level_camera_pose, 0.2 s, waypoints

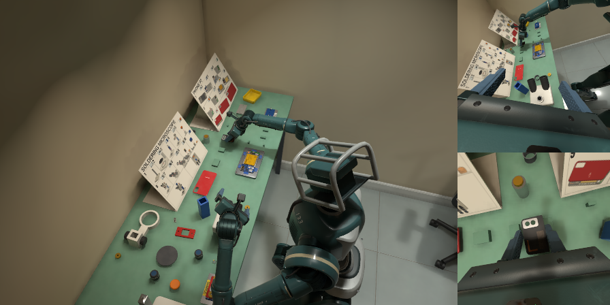R -38 1385 1380, -53 83 16, 30 0 96, 45. L -7 1079 734, 10 52 85, 76 51 -41, 110. Base. Camera 1451, -2 74 67, 100 3 0
R491846595447583516530500596045 L498770433510552585576551459110 B500500500

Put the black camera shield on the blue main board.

R496845584448584516530501596039
